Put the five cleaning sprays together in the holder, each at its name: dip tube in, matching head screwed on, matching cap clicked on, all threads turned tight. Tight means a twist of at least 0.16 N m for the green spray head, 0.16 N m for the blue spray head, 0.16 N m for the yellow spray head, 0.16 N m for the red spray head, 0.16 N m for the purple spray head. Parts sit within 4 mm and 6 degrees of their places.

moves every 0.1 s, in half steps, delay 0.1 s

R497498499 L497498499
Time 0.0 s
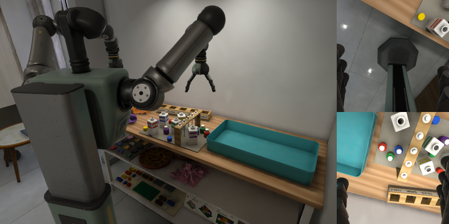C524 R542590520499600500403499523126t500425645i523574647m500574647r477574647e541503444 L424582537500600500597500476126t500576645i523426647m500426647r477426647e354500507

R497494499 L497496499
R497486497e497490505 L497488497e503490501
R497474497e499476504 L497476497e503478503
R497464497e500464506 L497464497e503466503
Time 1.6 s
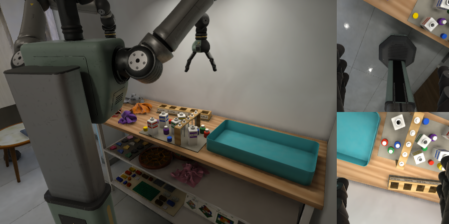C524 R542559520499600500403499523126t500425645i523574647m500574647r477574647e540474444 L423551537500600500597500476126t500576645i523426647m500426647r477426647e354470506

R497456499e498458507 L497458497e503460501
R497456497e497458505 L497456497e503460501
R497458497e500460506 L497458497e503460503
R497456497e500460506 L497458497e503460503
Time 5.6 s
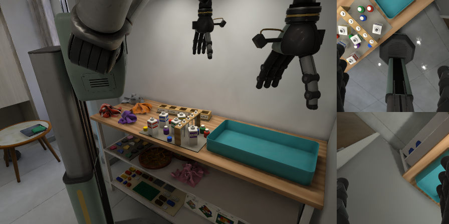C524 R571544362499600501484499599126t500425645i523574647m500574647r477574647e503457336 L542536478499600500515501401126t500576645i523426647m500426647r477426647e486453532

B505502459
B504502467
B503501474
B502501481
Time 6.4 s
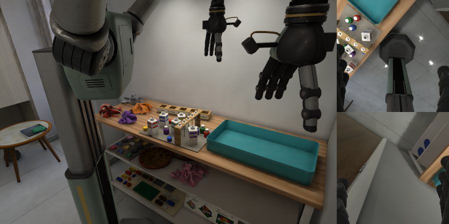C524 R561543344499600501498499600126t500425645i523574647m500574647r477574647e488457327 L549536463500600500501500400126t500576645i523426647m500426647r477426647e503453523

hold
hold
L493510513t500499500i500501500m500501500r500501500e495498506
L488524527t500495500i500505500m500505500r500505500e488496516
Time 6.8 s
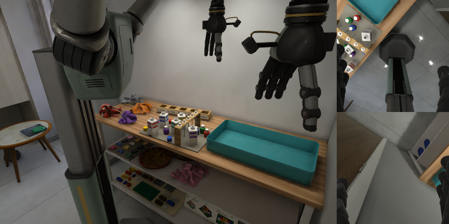C524 R561543344499600501498499600126t500425645i523574647m500574647r477574647e488457327 L549536464500600501501501400126t500576645i523426647m500426647r477426647e503453524

L479540546500498500500t500492500i500508500m500508500r500508500e489508537
L476552562t500490500i500510500m500510500r500510500
L470562572500498500500t500490500i500510500m500510500r500510500
L470566577t500491500i500511500m500511500r500511500e496546575
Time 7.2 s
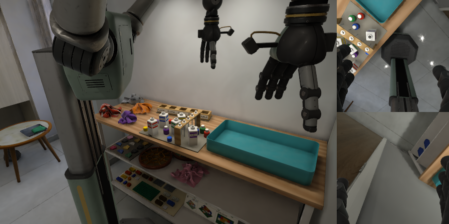C524 R561543344499600501498499600126t500425645i523574647m500574647r477574647e488457327 L545545474499600501502501400114t500567645i523436647m500436647r477436647e501455531

L468568579500496500500t500492500i500511500m500511500r500511500e494550573
L468566579t500494500i500511500m500511500r500511500e484546570
L466566580500498500500t500494500i500511500m500511500r500511500e479544565
L466566578500498500500t500493500i500511500m500511500r500511500e476544562
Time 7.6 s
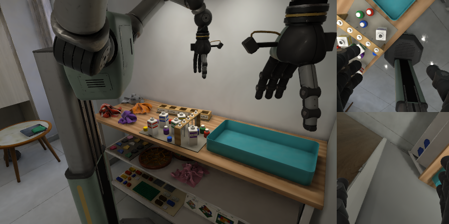C524 R561543344499600501498499600126t500425645i523574647m500574647r477574647e488457327 L539560490500600500504500400092t500558646i523448647m500448647r477448647e498465547

L468566577t500492499i500511500m500511500r500511500
L468564577502496499500t500491499i500505500m500505500r500505500
L468564579t500491500i500505500m500505500r500505500
L468566577500498500500t500490500
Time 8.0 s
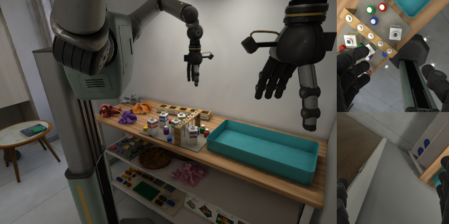C524 R561543344499600501498499600126t500425645i523574647m500574647r477574647e488457327 L532575507500600500506500400074t500550645i523459647m500459647r477459647e491475561

L469566575500498500500t500501500i500502500m500502500r500502500e460580559
L468566577t500497500i500504500m500504500r500504500e453588557
L468568577502496499500t500500499i500501500m500501500r500501500e448584548
L469568575t500496500e442582541
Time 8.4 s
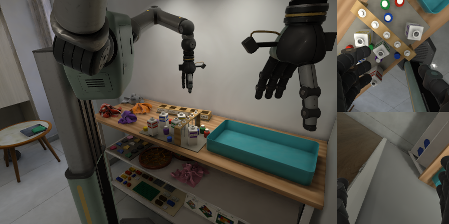C524 R561543344499600501498499600126t500425645i523574647m500574647r477574647e488457327 L526590524500600499507500400067t500546645i523462647m500462647r477462647e481492574

L470570572t500495500i500499500m500499500r500499500e441580533
L470572572502498499500t500498500i500500499m500500499r500500499e438574528
Re506500505 L470574570502496499500t500495500i500502500m500502500r500502500e441562519
L472576565t500498500i500499500m500499500r500499500e451546511
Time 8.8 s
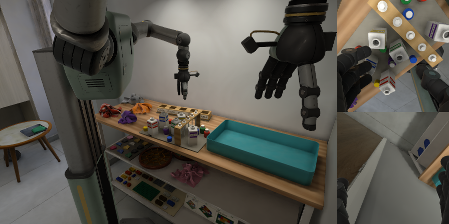C524 R561543345499600501498499600126t500425645i523574647m500574647r477574647e488457327 L520607541500600500510500400063t500542645i523462646m500462646r477462646e464513582

L477572553e466528506
L483564539501498497500e479518500
L488550523e495508497
L493536511500498500500e505504496
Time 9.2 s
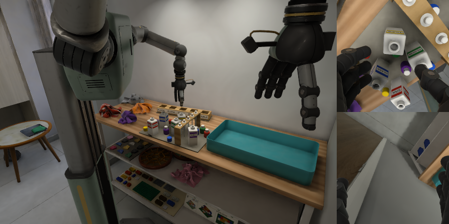C524 R561543345499600501498499600126t500425645i523574647m500574647r477574647e488457327 L516622551500600500511500401062t500541645i523461647m500461647r477461647e458518583

L497516503
L497504499
hold
hold
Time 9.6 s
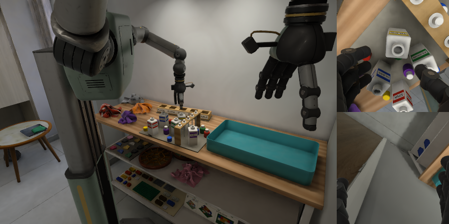C524 R561543345499600501498499600126t500425645i523574647m500574647r477574647e488457327 L516624551500600500512500401062t500541645i523461647m500461647r477461647e459518583

hold
hold
L497496499
L497496497
hold
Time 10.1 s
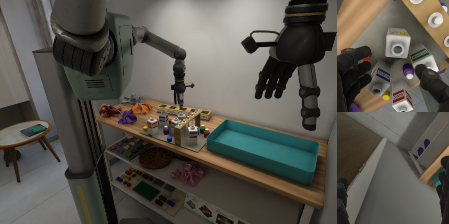C524 R561543345499600501498499600126t500425645i523574647m500574647r477574647e488457327 L516624551500600500512500401062t500541645i523461647m500461647r477461647e459518583

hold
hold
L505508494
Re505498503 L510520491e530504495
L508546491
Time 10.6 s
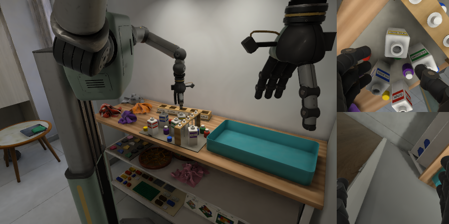C524 R561543345499600501498499600126t500425645i523574647m500574647r477574647e488457327 L517625550500600500511500401062t500541645i523461647m500461647r477461647e462518583

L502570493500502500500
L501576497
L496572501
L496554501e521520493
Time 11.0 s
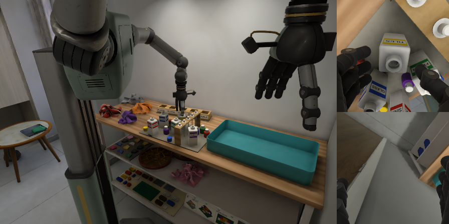C524 R561543345499600501498499600126t500425645i523574647m500574647r477574647e488457327 L518640549499600500511500401062t500541645i523461647m500461647r477461647e470521581

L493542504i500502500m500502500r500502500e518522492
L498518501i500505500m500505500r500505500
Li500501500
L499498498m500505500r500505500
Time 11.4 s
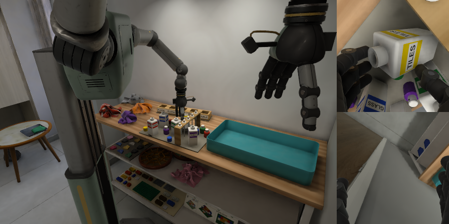C524 R561543345499600501498499600126t500425645i523574647m500574647r477574647e488457327 L518647549500600499511499401060t500541645i523462647m500464647r477464647e472524580

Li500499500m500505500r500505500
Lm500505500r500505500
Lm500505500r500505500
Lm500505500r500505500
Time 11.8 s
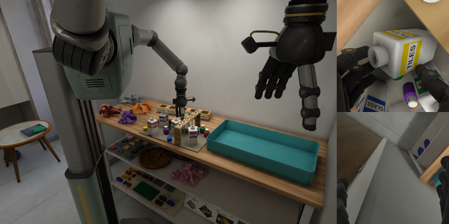C524 R561543344499600501498499600126t500425645i523574647m500574647r477574647e488457327 L518647549500600499511499401054t500541645i523461647m500469647r477470647e472524580

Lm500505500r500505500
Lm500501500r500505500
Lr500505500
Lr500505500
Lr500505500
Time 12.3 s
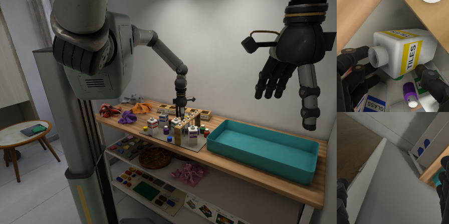C524 R561543345499600501498499600126t500425645i523574647m500574647r477574647e488457327 L518647549500600499511499401053t500541645i523461647m500470647r477475647e472524580

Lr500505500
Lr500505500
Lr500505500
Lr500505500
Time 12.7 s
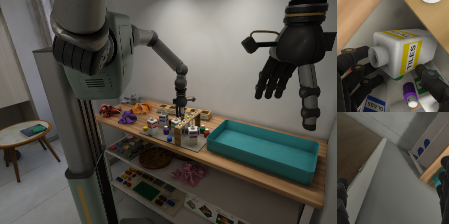C524 R561543345499600501498499600126t500425645i523574647m500574647r477574647e488457327 L518647549500600499511499401054t500541645i523461647m500470647r477481647e472524580

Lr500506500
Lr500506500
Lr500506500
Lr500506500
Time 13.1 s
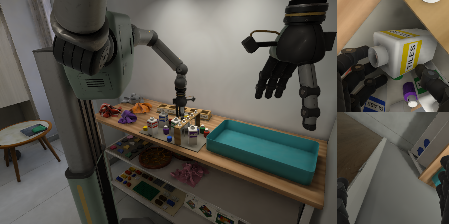C524 R561543345499600501498499600126t500425645i523574647m500574647r477574647e488457327 L518647549500600499511499401054t500541645i523461647m500470647r477488647e472524580

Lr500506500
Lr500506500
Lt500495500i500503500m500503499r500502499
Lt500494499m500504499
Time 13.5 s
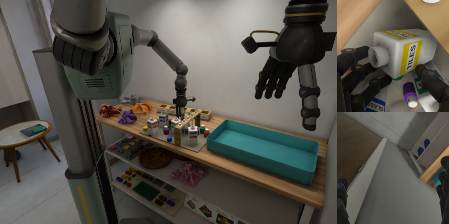C524 R561543345499600501498499600126t500425645i523574647m500574647r477574647e488457327 L518647549500600499511499401054t500541645i523461647m500470647r477494647e472524580

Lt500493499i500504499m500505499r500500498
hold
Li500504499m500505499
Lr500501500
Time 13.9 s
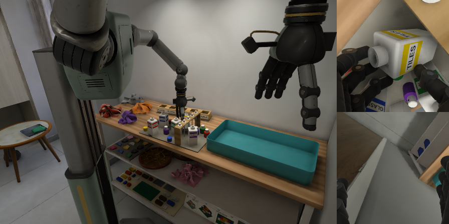C524 R561543345499600501498499600126t500425645i523574647m500574647r477574647e488457327 L518647549500600499511499401050t500539645i523462647m500471647r477495645e472524580

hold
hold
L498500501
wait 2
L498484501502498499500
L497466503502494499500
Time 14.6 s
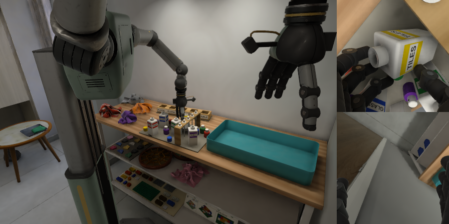C524 R561543345499600501498499600126t500425645i523574647m500574647r477574647e488457327 L518646549500600500511500401048t500538644i523464646m500473646r477495645e471524580

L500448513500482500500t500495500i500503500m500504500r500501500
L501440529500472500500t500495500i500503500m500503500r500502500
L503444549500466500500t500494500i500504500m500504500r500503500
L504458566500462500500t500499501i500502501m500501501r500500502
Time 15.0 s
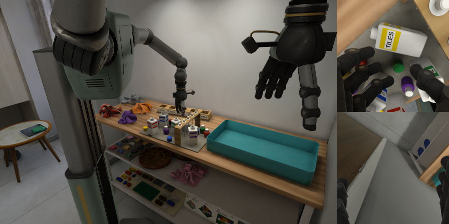C524 R561543345499600501498499600126t500425645i523574647m500574647r477574647e488457327 L518636554500600500526500403039t500533644i523467646m500477646r477496645e465521582

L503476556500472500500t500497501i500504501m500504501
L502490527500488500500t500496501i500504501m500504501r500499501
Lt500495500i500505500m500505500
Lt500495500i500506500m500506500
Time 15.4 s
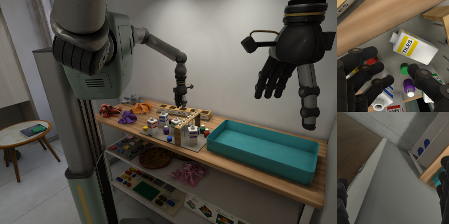C524 R561543345499600501498499600126t500425645i523574647m500574647r477574647e488457327 L519632563500600499541499409030t500529645i523471647m500481647r477496647e459520583

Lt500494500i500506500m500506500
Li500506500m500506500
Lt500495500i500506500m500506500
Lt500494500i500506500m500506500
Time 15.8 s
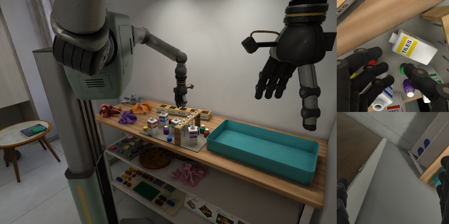C524 R561543345499600501498499600126t500425645i523574647m500574647r477574647e488457327 L519632563500600499541499409018t500523645i523478647m500488647r477496647e459520583

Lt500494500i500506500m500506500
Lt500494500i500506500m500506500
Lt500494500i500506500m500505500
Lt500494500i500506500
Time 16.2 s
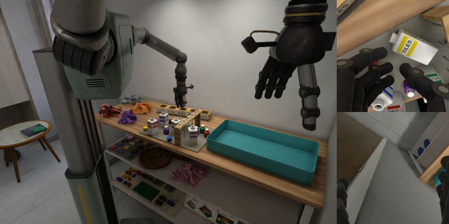C524 R561543345499600501498499600126t500425645i523574647m500574647r477574647e488457327 L519632563500600499541499409006t500517645i523485647m500494647r477496647e459520583

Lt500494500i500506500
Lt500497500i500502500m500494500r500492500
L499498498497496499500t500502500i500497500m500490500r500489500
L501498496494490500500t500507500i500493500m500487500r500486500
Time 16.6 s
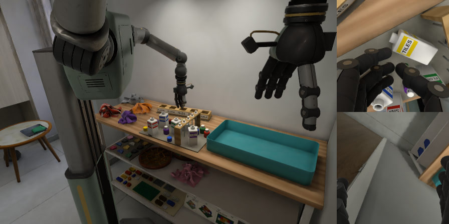C524 R561543345499600501498499600126t500425645i523574647m500574647r477574647e488457327 L519632563500600499541499409002t500513645i523489647m500493647r477494647e459520583

L502498493490482501500t500510500i500490500m500487500r500487500
L505498490485476500500t500512500i500488500m500487500r500487500
L507498487483472499500t500513500i500488500m500487500r500488500
L505498488482468502500t500513500i500488500m500487500r500488500
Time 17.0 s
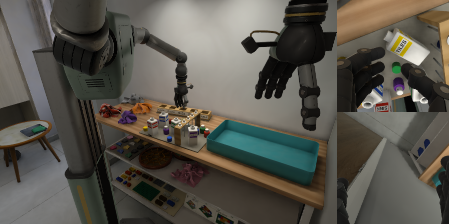C524 R561543345499600501498499600126t500425645i523574647m500574647r477574647e488457327 L521632561501599489556490418030t500524645i523477647m500477647r477477647e458520583

L505502488482468504500t500513500i500488500m500488500r500488500
L505506490480468504500t500513500i500488500m500488500r500487500
L503510491480470504500t500511499i500489499m500490499r500489500
L502512493481470506500
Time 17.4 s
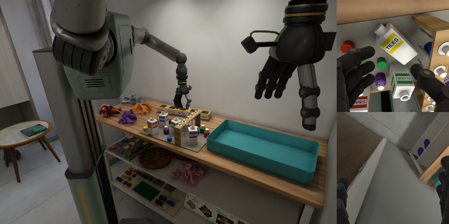C524 R561543345499600501498499600126t500425645i523574647m500574647r477574647e488457327 L522633559502597476573482434054t500536645i523465647m500465647r477464647e459520583

L501512496482468508500
L499512498480468509500m500498500
L497514499480470509500t500501500
L499516498480470510500
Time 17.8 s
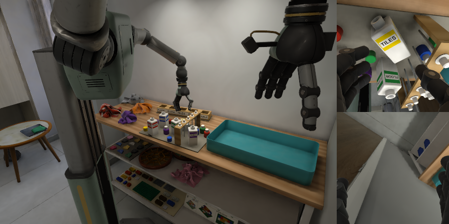C524 R561543345499600501498499600126t500425645i523574647m500574647r477574647e488457327 L522636558503593463587479455065t500542645i523459646m500459646r477459647e460521583

L499516498481470512500
L499516498481472512500
L498514501481472512500
L497514499480472515500
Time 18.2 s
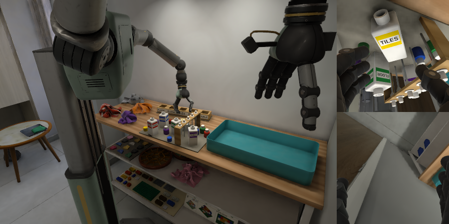C524 R561543345499600501498499600126t500425645i523574647m500574647r477574647e488457327 L523640557504586449597484481066t500542645i523459646m500459647r477459647e464524582

L498514501480474515500
L500516500480474517500
L498514501482476516500
L497512499483480514500
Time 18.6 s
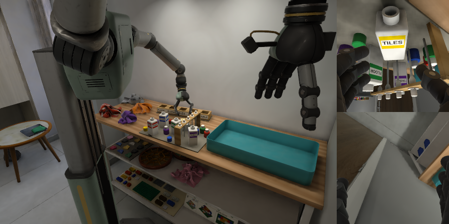C524 R561543345499600501498499600126t500425645i523574647m500574647r477574647e488457327 L523643557505577437600495502066t500542645i523459646m500459647r477459647e469528580

L497516499488486510500
L497520499
L497514499498498501500
hold
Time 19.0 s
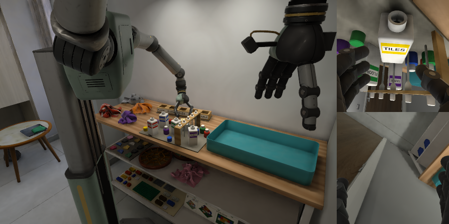C524 R561543345499600501498499600126t500425645i523574647m500574647r477574647e488457327 L523647557505574433600500508066t500542645i523459646m500459647r477459647e472532579

hold
hold
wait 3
L499496496
hold
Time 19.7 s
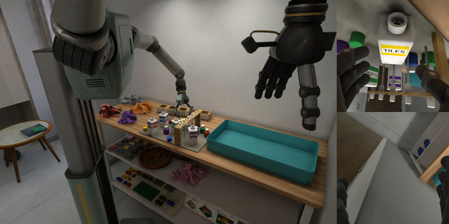C524 R561543345499600501498499600126t500425645i523574647m500574647r477574647e488457327 L523647557506574433600500508066t500542645i523459646m500459647r477459647e472532579

hold
hold
L499512496
L499528496
L499544496
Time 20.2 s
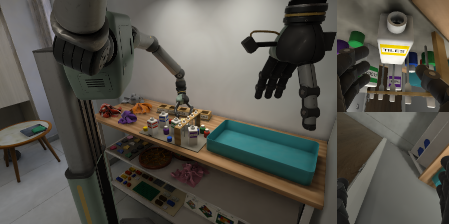C524 R561543345499600501498499600126t500425645i523574647m500574647r477574647e488457327 L523649557506574433600500508066t500542645i523459646m500459647r477459647e473534578

L499552496
L497546497
L497532499
L497516499
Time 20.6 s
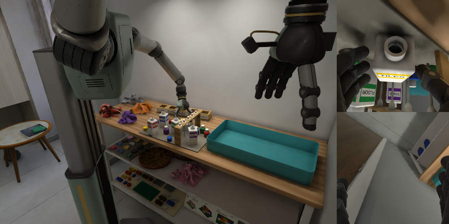C524 R561543345499600501498499600126t500425645i523574647m500574647r477574647e488457327 L523659557505574432600500508066t500542645i523459646m500459647r477459647e477541575

hold
L498498501
Lt500498500i500502500m500502500r500502500
Lt500495500i500505500m500505500r500505500
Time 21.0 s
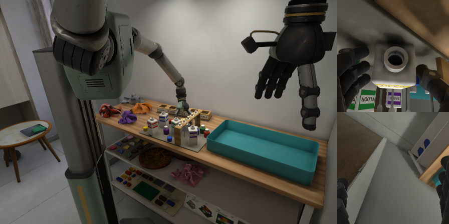C524 R561543345499600501498499600126t500425645i523574647m500574647r477574647e488457327 L523660557506574433600500508065t500542645i523459646m500459647r477459647e477542574

hold
Lt500495500i500505500m500505500r500505500
Lt500495500i500505500m500505500r500505500
Lt500495500i500505500m500505500r500505500
Lt500495500i500505500m500505500r500505500
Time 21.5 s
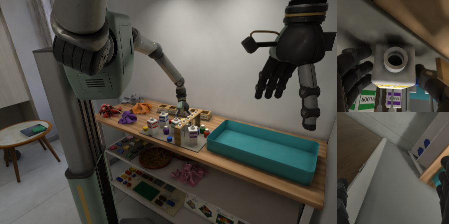C524 R561543345499600501498499600126t500425645i523574647m500574647r477574647e488457327 L523660557506574433600500508053t500536645i523464646m500465647r477466647e477542574

Lt500495500i500505500m500505500r500505500
Lt500495500i500505500m500505500r500505500
Lt500501500m500501500r500501500
Lt500501500i500505500
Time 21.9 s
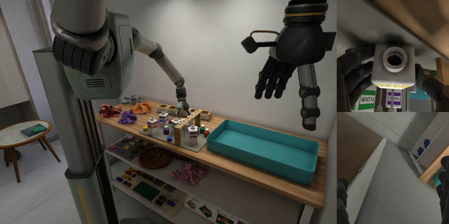C524 R561543345499600501498499600126t500425645i523574647m500574647r477574647e488457327 L523660557506574433600500508047t500534645i523468646m500469647r477469647e477542574

Lt500499500i500500501
Lt500493499i500501500m500503499r500503499
Lt500488498i500503500m500506499r500506499
Lt500485497i500505499m500508499r500508499
Li500506499
Lt500486497i500507499
